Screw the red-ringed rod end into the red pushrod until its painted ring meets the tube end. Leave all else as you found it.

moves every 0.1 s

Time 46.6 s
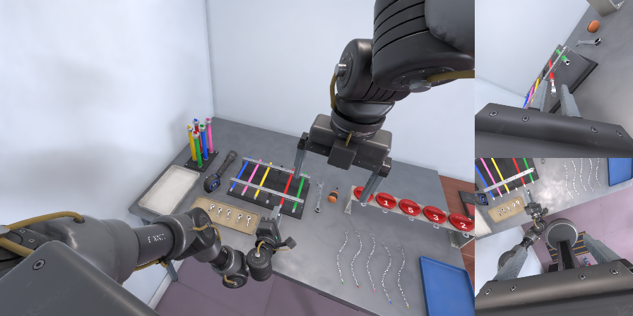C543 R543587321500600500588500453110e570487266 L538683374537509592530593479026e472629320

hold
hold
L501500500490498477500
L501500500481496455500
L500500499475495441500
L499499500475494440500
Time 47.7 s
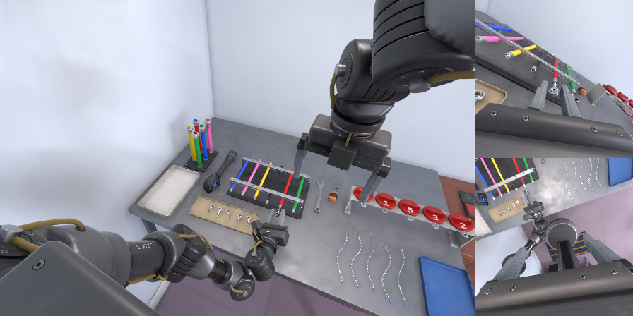C543 R543587321500600500588500453110e570487266 L538683374538509592589468467026e466636311

L500500500475494440500
L500500500474494440500e495507490
L500499499476495444481
L500499500485497463500
L500500500494498484500
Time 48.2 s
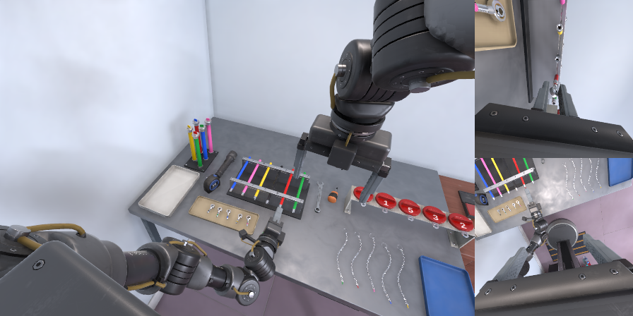C543 R543587321500600500588500453110e570487266 L538683374538509592515401503014e464640306

L500500500499500497500
hold
hold
L500500500502500504497
L500500500510502523504
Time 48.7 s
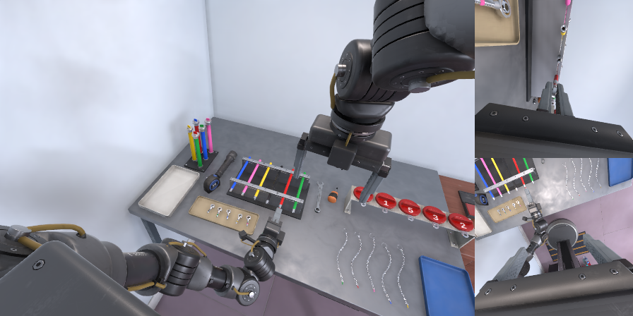C543 R543587321500600500588500453110e570487266 L538683374538509592514401503009e464640305

L500500500518504544500
L500501500524505557500e505491514
L500500500526506560500
L500500500526506561500
L500500500525506560500
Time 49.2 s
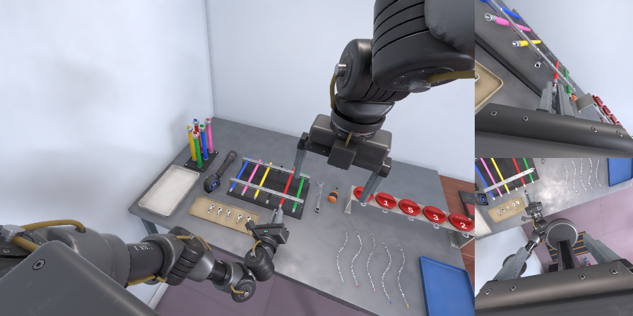C543 R543587321500600500588500453110e570487266 L538683374538509592583453470009e466636311

L500500500525506560500
L500500500526506560500e509490512
L500500500526506560500
L500500500526506561500
L500500499525505560500
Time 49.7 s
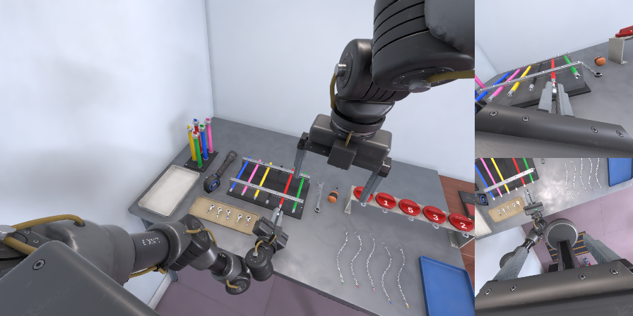C543 R543587321500600500588500453110e569487266 L538683374538509592573559464009e469632317

L500500500523505556517
L500500500516504538500
L500500500507502516500
hold
hold
